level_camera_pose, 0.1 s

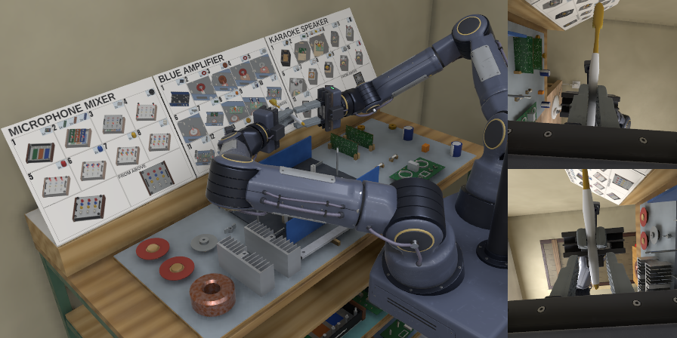R 79 643 1323, -89 0 -46, 0 100 0, 34. L 51 645 1341, 62 0 79, 0 -100 0, 10. Base. Camera 1730, -3 51 86, 100 6 0
R520661581411500454500600500034 L513661585562500579500400500010 B500500500

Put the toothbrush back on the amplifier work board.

R520661581411500454500600500000 L513661585562500579500400500000
